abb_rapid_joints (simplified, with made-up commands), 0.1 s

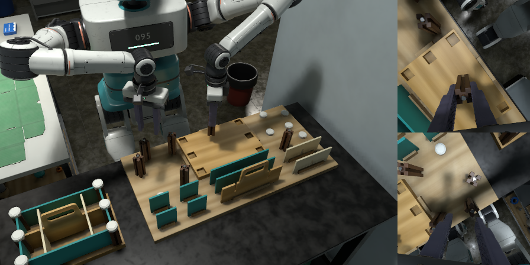R joints 114 21 -104 119 -73 76 -51, 324 -44 168, 0 -1 -100, -58 -82 1, 44. L joints 130 43 -131 133 -75 63 -37, 326 180 140, 0 -1 -100, -92 39 -1, 25. Torso joints 298. Base. Camera 1124 -184 986, -64 25 -72, 34 94 2
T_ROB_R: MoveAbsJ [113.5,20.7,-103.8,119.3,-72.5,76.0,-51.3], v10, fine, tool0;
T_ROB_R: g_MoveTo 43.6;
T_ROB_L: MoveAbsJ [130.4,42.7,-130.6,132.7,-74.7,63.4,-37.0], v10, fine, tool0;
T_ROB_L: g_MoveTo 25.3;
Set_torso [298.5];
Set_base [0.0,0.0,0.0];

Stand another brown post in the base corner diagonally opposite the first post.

T_ROB_R: MoveAbsJ [111.1,12.2,-103.3,113.7,-73.9,74.6,-53.0], v400, fine, tool0;
T_ROB_L: MoveAbsJ [127.8,56.8,-127.8,136.9,-79.4,72.5,-31.7], v600, fine, tool0;
T_ROB_L: g_MoveTo 0.0;
